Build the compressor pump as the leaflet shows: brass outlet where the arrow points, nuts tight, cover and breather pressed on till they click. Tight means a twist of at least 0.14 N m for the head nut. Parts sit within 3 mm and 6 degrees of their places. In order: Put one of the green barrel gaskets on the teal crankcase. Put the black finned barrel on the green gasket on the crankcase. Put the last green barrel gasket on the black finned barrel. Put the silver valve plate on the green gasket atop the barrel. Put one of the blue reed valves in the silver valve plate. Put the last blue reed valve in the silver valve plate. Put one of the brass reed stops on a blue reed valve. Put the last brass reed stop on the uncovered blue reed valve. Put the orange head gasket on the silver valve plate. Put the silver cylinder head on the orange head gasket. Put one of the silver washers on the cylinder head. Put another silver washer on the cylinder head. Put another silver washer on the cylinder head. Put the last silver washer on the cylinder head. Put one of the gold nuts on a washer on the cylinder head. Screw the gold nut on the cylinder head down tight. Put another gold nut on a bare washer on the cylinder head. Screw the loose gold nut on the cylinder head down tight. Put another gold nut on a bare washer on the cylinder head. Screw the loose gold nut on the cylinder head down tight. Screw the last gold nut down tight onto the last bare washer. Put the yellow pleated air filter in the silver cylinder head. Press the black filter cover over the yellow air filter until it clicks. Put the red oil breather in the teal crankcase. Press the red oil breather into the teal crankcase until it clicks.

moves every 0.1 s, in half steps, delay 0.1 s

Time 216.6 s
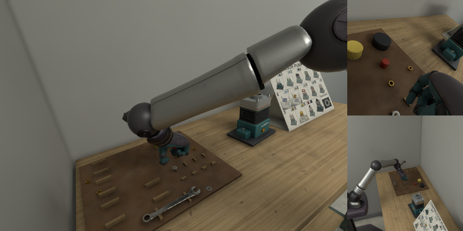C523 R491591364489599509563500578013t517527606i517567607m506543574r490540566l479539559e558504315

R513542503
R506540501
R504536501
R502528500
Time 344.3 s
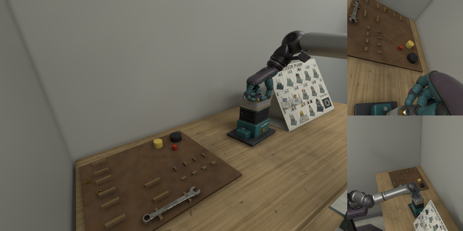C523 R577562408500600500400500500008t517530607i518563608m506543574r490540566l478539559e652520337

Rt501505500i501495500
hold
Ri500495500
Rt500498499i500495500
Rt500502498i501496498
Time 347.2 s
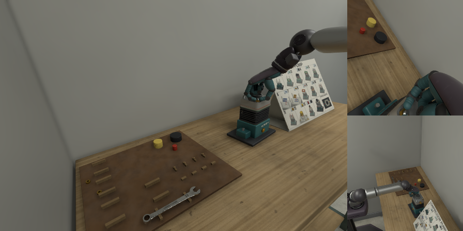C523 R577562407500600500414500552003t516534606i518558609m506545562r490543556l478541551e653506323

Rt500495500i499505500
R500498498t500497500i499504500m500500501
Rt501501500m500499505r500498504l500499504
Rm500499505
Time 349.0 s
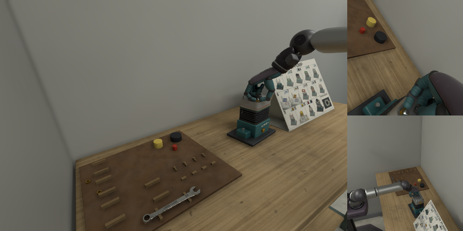C523 R577562408500600500415500552003t518533607i518558608m507544574r490540566l478539560e653506323

Rt503522486i505481485m500500497r500500497
R502498498t503524485i505478483m500500497r500500497l501500497
R502498498500502500500t504525484i506476482m500500497r500500497l500500498
R502498498500512500500m500500497r500500497l500500498
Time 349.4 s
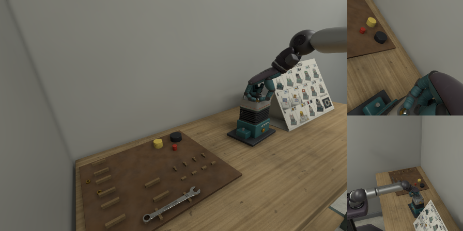C523 R577562408500600500414500552002t518534606i518558608m507544571r490540563l479539557e653506323

R502500500500520500500m500500497r500500497l501500498e495482485
R502500500500528500500i506476481m500500497r500500497l501501498
R504500499500530500500
R504500499500532500500m500500497r500501497l500500498
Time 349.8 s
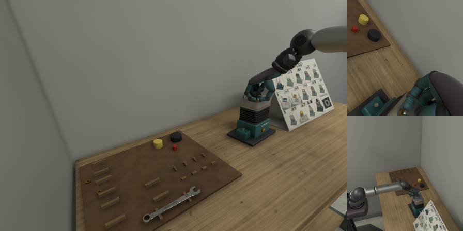C523 R577562408500600500421500561002t518534606i518558609m507544567r490540559l479540554e652504322

R504500499500532500500
R503500497500532500500i506476480m500500497l500500498
R503500497500532500500
R503500497500532500500t504525483m500501498r500501499l500501499
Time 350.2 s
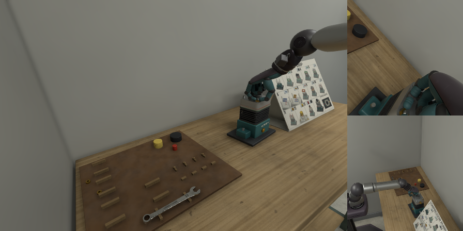C523 R578562407500600500433500574002t517534606i518558609m507544564r490541557l479540552e648498317

R504500499500530500500
R504500499500522500500
Rr499502499l500501499
hold
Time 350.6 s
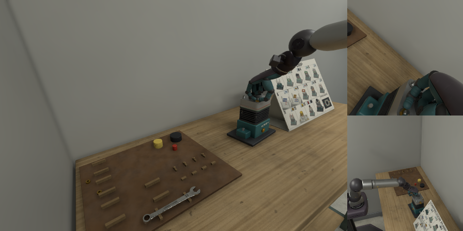C523 R577562407500600500445500583002t516534607i519558609m507545562r490542556l478541551e642492313

hold
Rt504520488i504480486
Rt501507497i501492496
Rt500499500i500501500r500499500
Rt500496500i500503500
Rt500495501i500505500
Rt500496500
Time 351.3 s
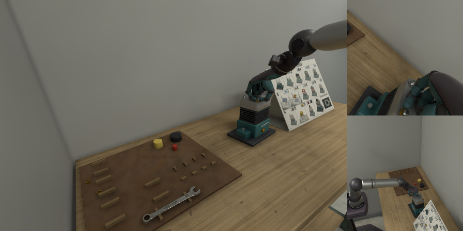C523 R578562408500600500446500584004t516533606i519559609m507545562r490542556l478542550e642492313

Rt500499500i499504500m500499502r500499502l500499501
Rt501501499i500501499m500499507r500499506l501498505
Ri500500499m500499508r500499505l500499504
Rt501501500m500499507l501498504
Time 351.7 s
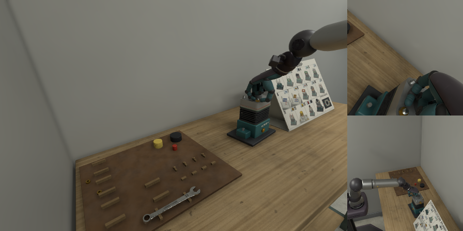C523 R578562408500600500446500584009t516530607i518564609m507544565r490541558l478541552e642492313

Rm500500505r500500502l501499504
Rr500500502l501499504
Rr500500502
Rr500500502
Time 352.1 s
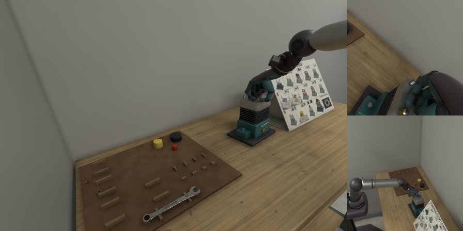C523 R578562408500600500446500584008t517530607i518563608m507544573r490541562l479539558e642492313

Rm499500501r500500502l500500501
Rr500500502
Rm500500501
R499498496500486500500r500499501
R499498496502458500500e550550534
R499498496502432500500
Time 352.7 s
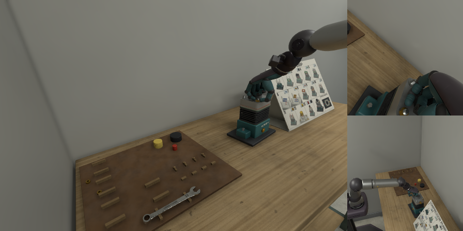C523 R578562408500600500444500583008t517531607i518563608m506544574r490541566l478539560e642492313

R500498500500416500500
R500498500500412500500
R498498498500412500500
R497500497500412500500
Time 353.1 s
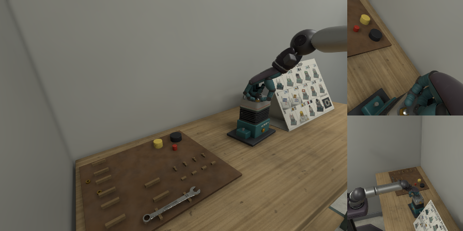C523 R578562408500600500415500552008t517531607i518563608m506544574r490540566l478539560e653506323

R497498497500412500500e487582579
R497500497500412500500
R499500496500412500500
R499500496498428500500
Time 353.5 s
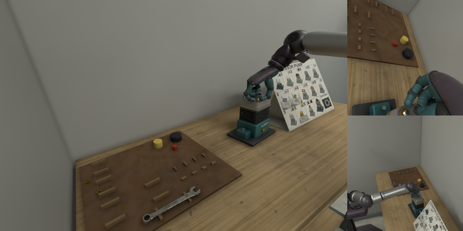C523 R577561407500600501400500503008t517531607i518563608m506544574r490540566l478539560e653520336

R499498496498456500500
hold
hold
hold
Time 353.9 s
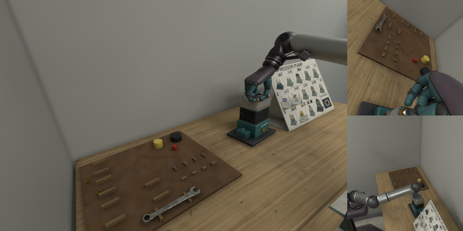C523 R577562407499600500404499471008t517531607i518563608m506544574r490540566l478539560e646526344

hold
Rt500505500i500495500
hold
Ri500495500
Rt500498500i500494500
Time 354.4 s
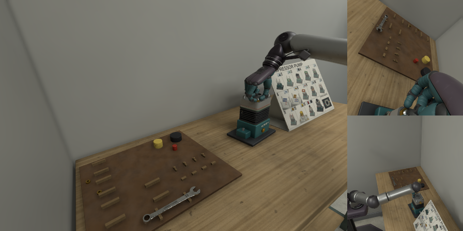C523 R577562407500600500404500471003t517534607i518560608m506544574r490540566l478539560e646526344

Rt500498499i500499499
Rt501508495i502491494m500500498r500500499l500501499
Rt502519489i504483487m500500497r500500497l501500497
Rt503525484i505478483m500500497l501501497
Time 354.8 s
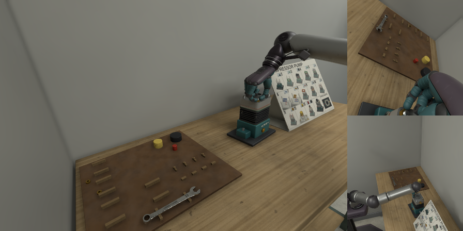C523 R577562407500600500404500471002t517533606i518557608m506544574r490540566l478539559e646526344

R500500498m500500497r500500497
R500502500502510500500t504525483i506476481m500500497r500500497l501500498
R498502500502518498500m500500497l500500498
R498502500500526498500m500500497r500500497l500500498
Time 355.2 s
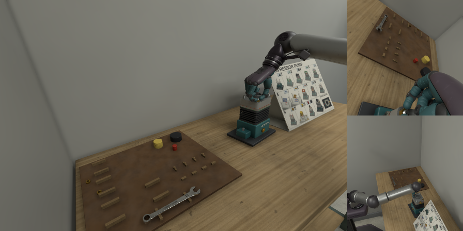C523 R577561407500600500404500472001t518534606i519558608m507544570r490540562l479540556e646525344

R498502502500530500500
R500504502500532500500m500500497r500501497l500501498
R500504502500532500500
R500504502500532500500m500500497r500501498l500501498e522488479
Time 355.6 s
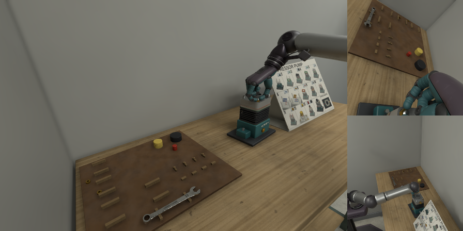C523 R577561407500600500401500490001t516534606i519558608m507544566r490540558l478540553e650522339

R500504502500532500500
R500504502500532500500
R501504504500532500500m500501499r500501499l500501499
R501504504500532500500
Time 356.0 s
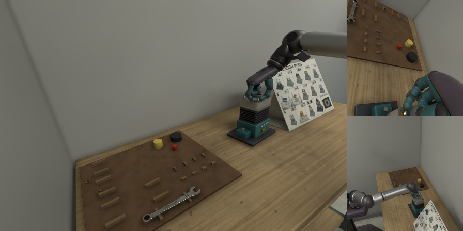C523 R577561407501600500400501505001t514534607i519558609m507544564r490541557l478541552e652520336

R501504504502532500500
Rr499502499
R501504506500514500500
hold
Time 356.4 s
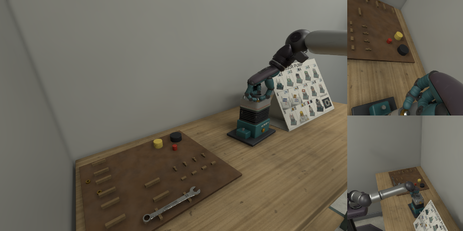C523 R577561407501600500402501521002t512534607i519558609m507545563r490542556l478542551e654516332

Rt510525482
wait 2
Rt506514492i502486492
Rt499500500i500499500
Rt499498500i499502500
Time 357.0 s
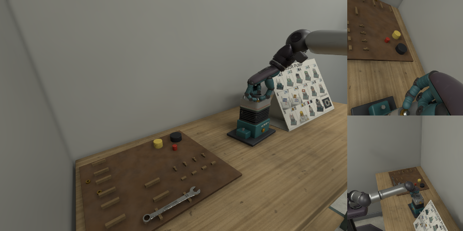C523 R577561407500600500403501522002t513534607i520558609m507545563r490543556l478542551e654516332

Rt499495501i499505500
R500502500t499494501i499505500
Rt500498500i499504500m500500501
Rt501500499m500499502r500499502l500499501
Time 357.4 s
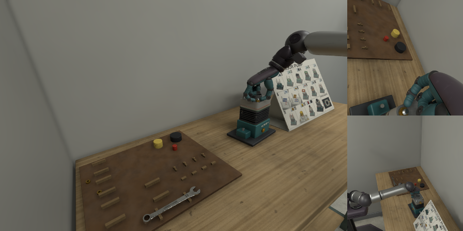C523 R577562408501600499403501523010t512529608i518563609m507545563r490543556l478542551e654516332

Rt503501499m500499505r500498504l501498503
Rt504501499i500500499m500500506r500499503l500499502
Rm500500506r500498506l501499505
Rt503501500m500500505
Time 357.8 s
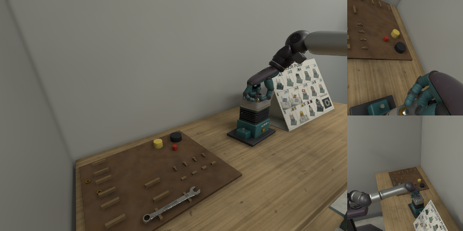C523 R577562408501600499403501523009t515530606i518564608m507544569r490542559l478540553e654516332

Rm500499504r500500504l500500502
Rr500500502l500500502
Rr500500502
hold
Rr500500501l501500501
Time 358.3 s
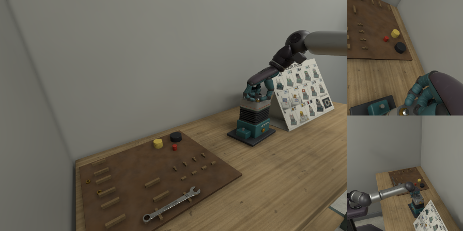C523 R577562408501600500403501523007t517531607i518564608m507543574r490540565l478540558e654516332

Rr500500501
hold
Rl500499501
R500498498502482502500
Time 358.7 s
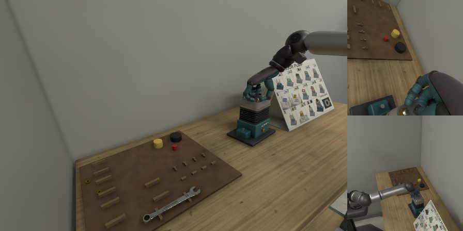C523 R577562408501600500403501523007t517531607i518564608m507543574r490540566l479540559e654516332

R499498496502456502500
R499498496502434502500
R497498497500424500500
R497498497500440500500
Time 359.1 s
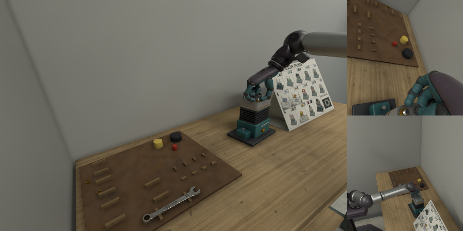C523 R577562408500600501400500504007t518531607i518564608m507543574r490540566l478539560e653520336

R499498496498464500500
hold
hold
hold
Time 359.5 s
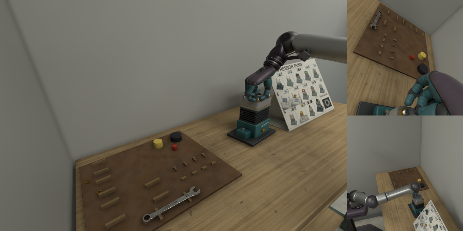C523 R577562408499600500403499477007t518531607i518564608m507543574r490540566l478539560e648525342

Rt500502500i500498500
Rt500505500i500495500
Ri500495500
Ri500495500
Rt500497500i501495500
